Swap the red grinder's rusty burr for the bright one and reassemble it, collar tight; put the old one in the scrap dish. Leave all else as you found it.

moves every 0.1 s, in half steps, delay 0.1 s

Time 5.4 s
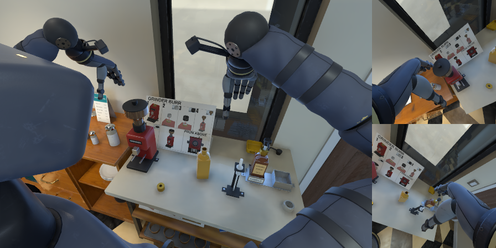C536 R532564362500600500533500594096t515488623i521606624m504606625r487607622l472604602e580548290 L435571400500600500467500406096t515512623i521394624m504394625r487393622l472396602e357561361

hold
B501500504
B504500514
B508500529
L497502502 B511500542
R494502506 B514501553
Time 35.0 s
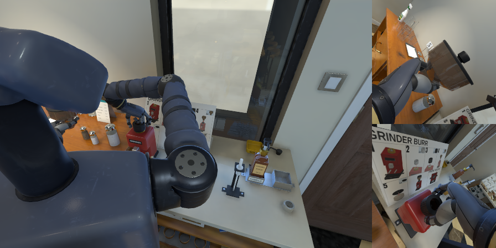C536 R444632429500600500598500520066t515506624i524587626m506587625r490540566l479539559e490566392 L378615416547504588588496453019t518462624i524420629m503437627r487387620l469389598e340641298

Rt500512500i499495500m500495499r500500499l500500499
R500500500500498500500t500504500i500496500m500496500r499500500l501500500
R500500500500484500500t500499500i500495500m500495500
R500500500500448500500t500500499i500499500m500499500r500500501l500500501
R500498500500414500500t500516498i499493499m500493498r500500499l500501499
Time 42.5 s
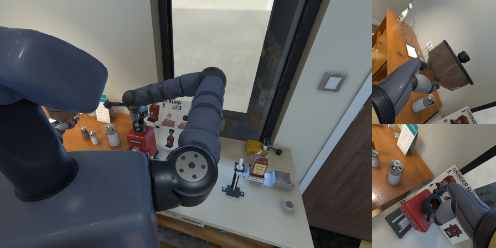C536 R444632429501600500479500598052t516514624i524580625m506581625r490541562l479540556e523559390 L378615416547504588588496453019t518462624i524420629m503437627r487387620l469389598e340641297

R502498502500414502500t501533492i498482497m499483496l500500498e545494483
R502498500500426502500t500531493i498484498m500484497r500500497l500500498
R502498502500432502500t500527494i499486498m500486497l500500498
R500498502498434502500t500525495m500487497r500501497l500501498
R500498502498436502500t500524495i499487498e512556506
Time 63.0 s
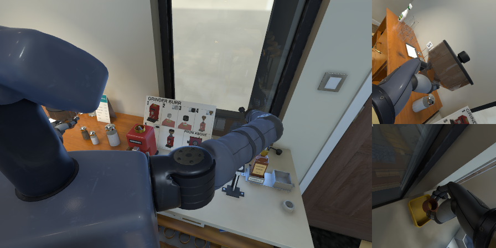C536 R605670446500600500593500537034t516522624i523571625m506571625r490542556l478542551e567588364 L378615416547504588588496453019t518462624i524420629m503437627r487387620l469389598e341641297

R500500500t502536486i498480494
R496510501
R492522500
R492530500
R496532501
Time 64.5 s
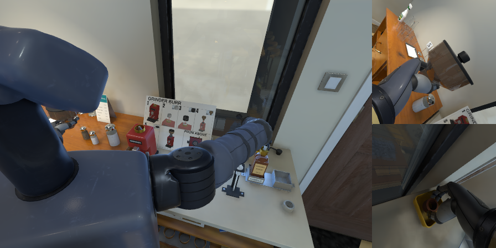C536 R604682446500600500593500536033t515523624i524571625m506571625r490542556l478542551e562595368 L378615416547504588588496453019t518462624i524420629m503437627r487387620l469389598e341641297

Rt500501500i500499500m500499500
Rt500499500i500502500m500501500
Rt500498500i500503500m500503500
Rt500497500i500504500m500504500
R500496500t500492500i500508500m500508500r500499502l500499501
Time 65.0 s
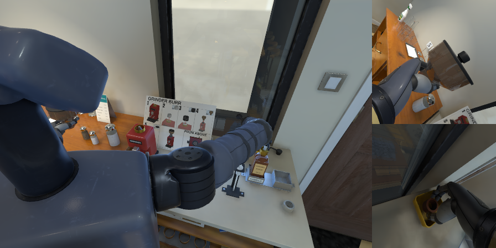C536 R604682446500600500593500536039t515520624i524574626m506574625r490542556l478542551e562595368 L378615416547504588588496453019t518462624i524420629m503437627r487387620l469389598e341641297

R500476500i500506500r500499504l500500503
R502454498500496500500t500495500m500503500l500499504
R507432494500482500500t500499500r500499506
R512418489500470500500t500501500l501498504 L500498498
R524414478500464500500r500499505
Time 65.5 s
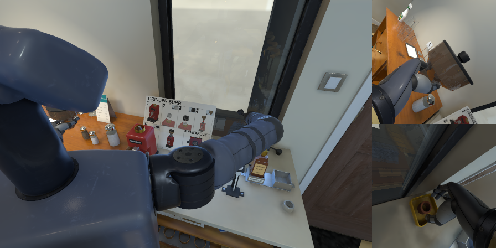C536 R605671446500600500590500544052t515513624i524580626m506580626r490541562l478541555e567590364 L378615416547504588588496453019t518462624i524420629m503437627r487387620l469389598e341641297

R536422467500462500500r500500502l501499503
R545434455500462500500r500500502
R547444446500464502500l500500502
R549458435500464502500
R549468427500462500500
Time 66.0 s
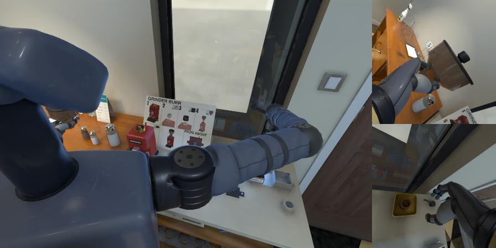C536 R615652434500600500569500572051t515514624i524580626m506580626r490540566l478539559e580581343 L378615416547504588588496453019t518462624i524420629m503437627r487387620l469389598e341641297

R545478420500462500500
R540488417500462500500e519502420 Le500500500
R536494414500462500500
R527500412500462500500
R520506407498462500500
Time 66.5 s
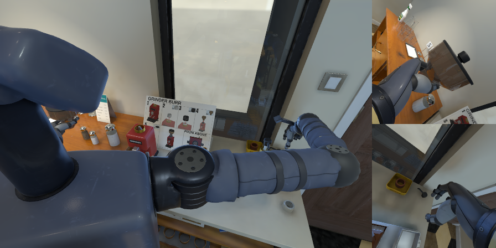C536 R626648411501600500539499592051t515514624i524580626m506580626r490540566l478539560e586581320 L378615416547504588588496453019t518462624i524420629m503437627r487387620l469389598e341641297

R511512407498462500500
R504516409500462500500e496530431
R495518409500462500500
R488522410500462500500
R482524412498462500500
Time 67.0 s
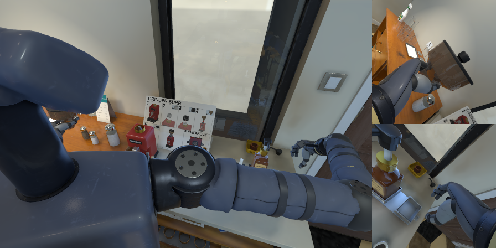C536 R627652386501600501505499600051t515514624i524580626m506580626r490540566l478539560e585586300 L378615416547504588588496453019t518462624i524420629m503437627r487387620l469389598e341641298

R474528416498462500500
R471530416498462500500
R465534420500462502500
R460538425500462502500
R460544433498464500500
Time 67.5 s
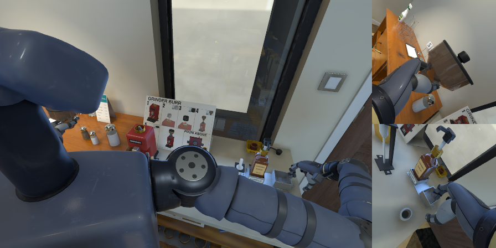C536 R619660363500600501469499595051t515514624i524580626m506580626r490540566l478539560e580593284 L378615416547504588588496453019t518462624i524420629m503437627r487387620l469389598e341641298

R462548443498466500500
R474546465500474500500
R486538485500484500500
R494524493498492500500
hold
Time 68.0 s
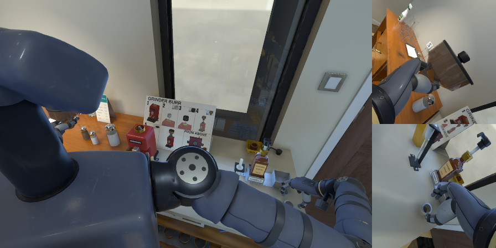C536 R611672353501600501447500585051t515514624i524580626m506580626r490540566l478539560e577599279 L378615416547504588588496453019t518462624i524420629m503437627r487387620l469389598e341641298

hold
hold
hold
R507514505t500498500i500502500m501503500
R512530509
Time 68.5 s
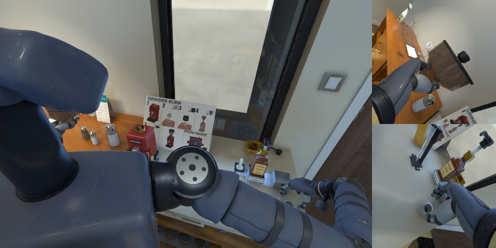C536 R611672353501600500447500585051t515514624i524580626m506580626r490540566l478539560e577600279 L378615416547504588588496453019t518462624i524420629m503437627r487387620l469389598e341641298

R510538510
R505538505m500501500
R502532500
R500522498
R500512498
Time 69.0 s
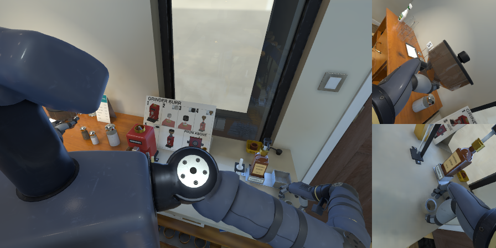C536 R613682354500600500447500585055t515512624i524582626m507582625r490540566l478539560e577605285 L378615416547504588588496453019t518462624i524420629m503437627r487387620l469389598e341641298

hold
R500502500
hold
hold
hold
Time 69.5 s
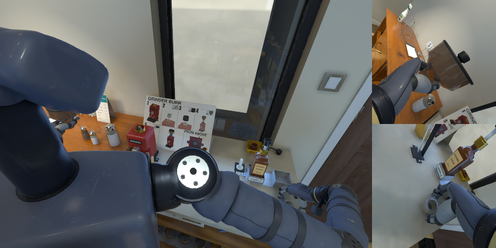C536 R613683354501600500447500585055t515512624i524582626m506582625r490540566l478539560e577606285 L378615416547504588588496453019t518462624i524420629m503437627r487387620l469389598e341641298

Rt500509500i500491500m500491500
Rt500512500i500488500m500488500
Rt500512500i500488500m500488500
Rt500511500i500492500m500489500
Rt501500500i499498500m500499500
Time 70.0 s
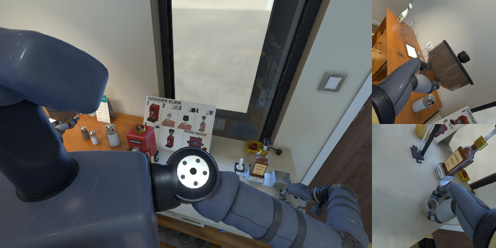C536 R613683354501600500447500585037t515520625i524572626m506572626r490540566l478539560e577606285 L378615416547504588588496453019t518462624i524420629m503437627r487387620l469389598e341641298

Rt501513497i498492498m500494497r500500499l501500499
Rt503528491i498486496m499488494r500500497l501500497
Rt504537486i498481494m499483493
R500486500t504536487r500500497
R498460500500498500500t504537487i497479494m500482494r500500497l501501498
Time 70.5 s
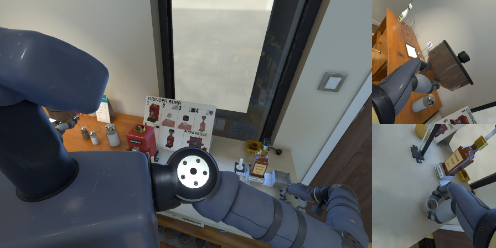C536 R613683354500600500447500585034t515522624i524571626m506570625r490540563l479539557e577606285 L378615416547504588588496453019t518462624i524420629m503437627r487387620l469389598e341641298

R496432501500494500500t504536487l501501498
R494410501500488500500r500500497l501501498
R489396505500484502500m499482493r500500497l500500498
R481394508500482502500
R474396512500482500500r500501497l500500498
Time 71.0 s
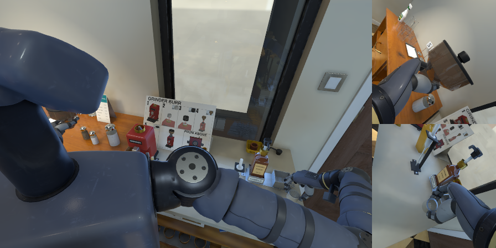C536 R611661355500600500439500579034t515522624i524571626m507570625r490540560l479540554e578597281 L378615416547504588588496453019t518462624i524420629m503437627r487387620l469389598e341641298

R468396513500484500500
R460398515500484500500
R453404519500482502500t503537486r500501499l500501499
R446408523498482502500
R440412526498482500500
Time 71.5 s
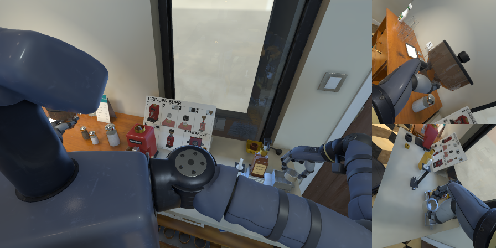C536 R601633360500600501426500568034t515522624i524571626m506570625r490541557l478541552e579587280 L378615416547504588588496453019t518462624i524420629m503437627r487387620l469389598e341641298

R434418527500484500500r500501499l500501499
R431422528500484502500
R425428532500482502500
R420434535500482500500
R416440536500484502500
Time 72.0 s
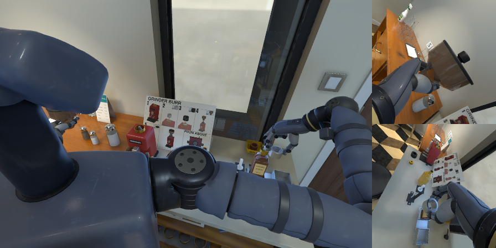C536 R582612368501600500416500555034t514522624i524571626m506570625r490542556l478542551e581581284 L378615416547504588588496453019t518462624i524420629m503437627r487387620l469389598e341641298

R414446536500484502500
R410452539500482500500
R407460540500482500500
R405466540500484502500
R405470540500484502500
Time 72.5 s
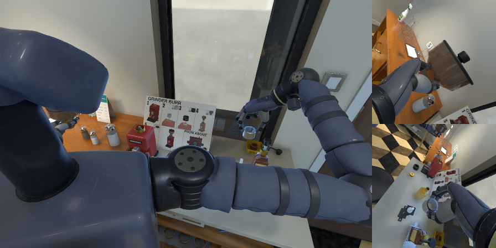C536 R557599379501600500408501540034t514522624i524571626m506570625r490542556l478542551e585578298 L378615416547504588588496453019t518462624i524420629m503437627r487387620l469389598e341641298

R403476541500484502500
R401482541500482500500
R401486541500482500500
R399492544500484502500
R399498544500484502500
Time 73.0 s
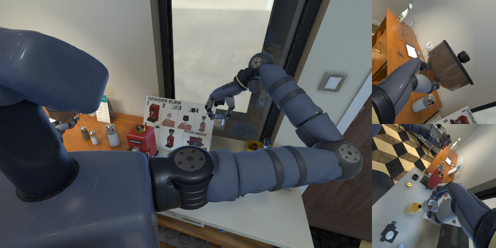C536 R530593391500600500403500525034t514522624i524571626m506570625r490542556l478542551e586577321 L378615416547504588588496453019t518462624i524420629m503437627r487387620l469389598e341641298

R401502541500484502500
R401506541500484500500e465500596
R401510541502482500500e456496594
R401516541502482502500e453498589
R403520541500484502500
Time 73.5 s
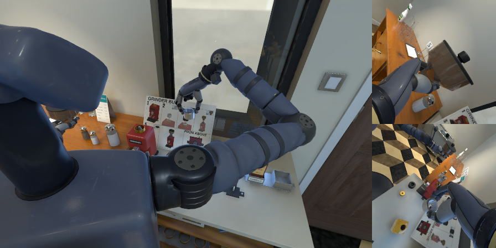C536 R502595404500600500400500508034t514522624i524571626m506570625r490542556l478542551e577577349 L378615416547504588588496453019t518462624i524420629m503437627r487387620l469389598e341641297

R403524541500484500500
R403528541502484500500
R405532540502482502500
R406536538500482502500
R408540538500484500500e424506561
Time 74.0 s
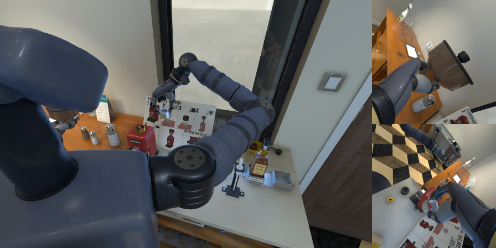C536 R476603415500600500400500492034t514522624i524571626m506570625r490542556l478542551e560579372 L378615416547504588588496453019t518462624i524420629m503437627r487387620l469389598e341641297

R410544537502484500500
R412546537502484502500
R414552536502482502500
R424554534502484502500
R438552526500486500500
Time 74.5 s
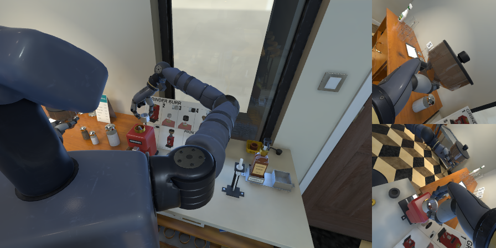C536 R451617426500600500403500476034t514522624i524571626m506570625r490542556l478542551e537583387 L378615416547504588588496453019t518462624i524420629m503437627r487387620l469389598e341641297

R461546517500490500500
R483538508
R498526500502500502500
R502510498
hold
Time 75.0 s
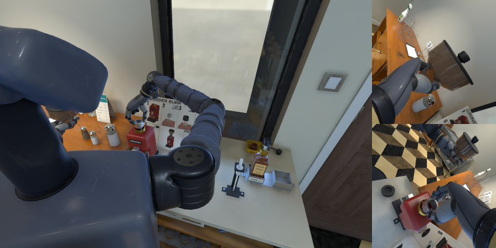C536 R444627429500600500404500470034t514522624i524571626m506570625r490542556l478542551e526589391 L378615416547504588588496453019t518462624i524420629m503437627r487387620l469389598e341641297

hold
hold
R500500500
R500502498
R500506498
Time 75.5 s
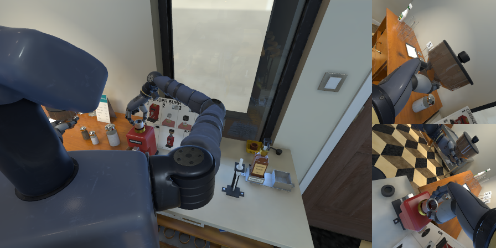C536 R444627430500600500404500471034t514522624i524571626m506570625r490542556l478542551e526589391 L378615416547504588588496453019t518462624i524420629m503437627r487387620l469389598e341641297

R500510498
R500510500e502498500
R500510500
R502508500
R502510498
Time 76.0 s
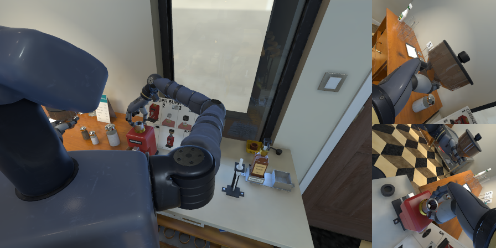C536 R444630429500600500404500471034t514522624i524571626m506570625r490542556l478542551e527589391 L378615416547504588588496453019t518462624i524420629m503437627r487387620l469389598e341641297

R500510500
R500510500
R500510498
hold
hold
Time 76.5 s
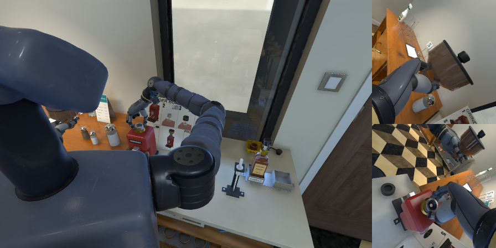C536 R444633429500600500404500471034t514522624i524571626m506570625r490542556l478542551e527591390 L378615416547504588588496453019t518462624i524420629m503437627r487387620l469389598e341641297

Rt504528491i499484496m499486495
R500500500t501510498i500495499m500495499
Rt500499500i500501500m500501500
Rt500498500i499502500m500502500
Rt500497500i499503500m500503500
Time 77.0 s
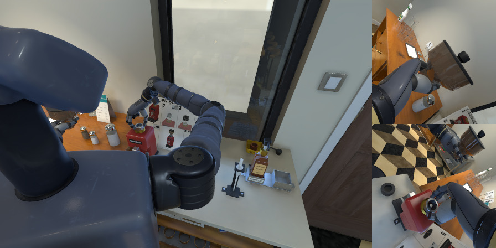C536 R444633429500600500404500471037t514520624i524572626m506571626r490542556l478542551e527591390 L378615416547504588588496453019t518462624i524420629m503437627r487387620l469389598e341641297

R500498500t500497500i499504500m500504500
R500482500t500490500i500511500m500511500r500500503l501498502
R502466498t501484500i500518500m500518500r500499504l500499502
R501464485t501485500m500516500r500500505l501498506
R501470469r500499504l500499503
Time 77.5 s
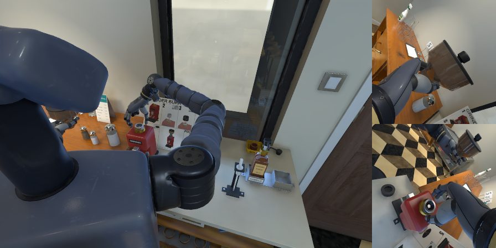C536 R444629429500600500404500471064t515507625i524587626m506586626r490542559l478541553e527590390 L378615416547504588588496453019t518462624i524420629m503437627r487387620l469389598e341641297

R504482444r499500504
R504496421l500499503e544494486
R506514408r500500502l501499503
R505528406r500500502
R504544411l500500502
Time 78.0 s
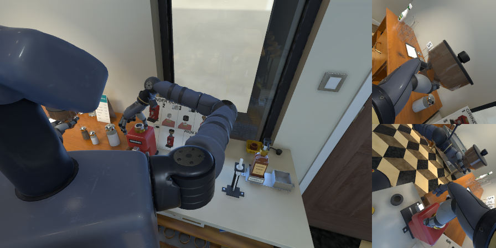C536 R444628410500600501404500471076t515501624i523592626m506592626r490541564l479539558e536588387 L378615416547504588588496453019t518462624i524420629m503437627r487387620l469389598e341641297

R502556421r500499501
R503570434r500499501
R504580444e513526487
R502586456e508530488
R501592467l501500500
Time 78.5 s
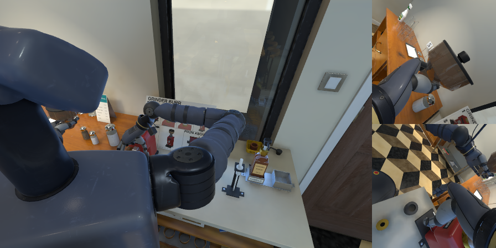C536 R445646391500600500404500471076t515501624i523592626m506592626r490540566l478539560e544595382 L378615416547504588588496453019t518462624i524420629m503437627r487387620l469389598e341641297

R501596479500500500500
R501592487
R501574494
R500550498
R500526500
